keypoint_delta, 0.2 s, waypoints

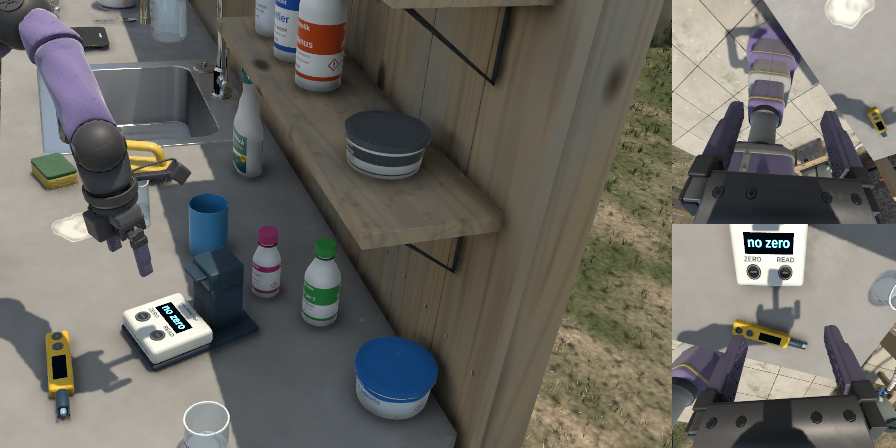R -235 622 861, 13 99 10, 71 -2 -71, 68. L -577 519 1207, 0 100 0, 91 0 -42, 68. Camera 826, 5 54 84, 100 -9 0

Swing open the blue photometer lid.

R482529516511499507494501492 L500500500500499501500499501
